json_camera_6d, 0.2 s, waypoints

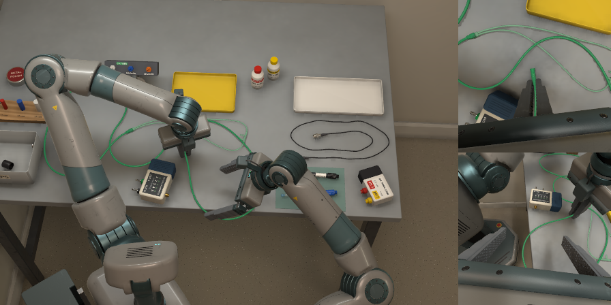R -27 102 1738, -62 25 74, 27 -82 50, 128. L -123 -3 1894, -6 35 93, 94 -29 17, 7. Camera 1634, -1 -52 -85
{"right": {"position": [-0.027, 0.102, 1.738], "rotation": [-0.735, -0.512, -0.444, 0.273, -0.823, 0.498], "gripper": 0.128}, "left": {"position": [-0.123, -0.003, 1.894], "rotation": [-0.333, -0.889, 0.315, 0.941, -0.293, 0.167], "gripper": 0.007}}

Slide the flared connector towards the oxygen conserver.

{"right": {"position": [-0.027, 0.101, 1.738], "rotation": [-0.735, -0.512, -0.444, 0.273, -0.823, 0.497], "gripper": 0.128}, "left": {"position": [-0.123, 0.000, 1.897], "rotation": [-0.327, -0.917, 0.227, 0.941, -0.296, 0.163], "gripper": 0.019}}
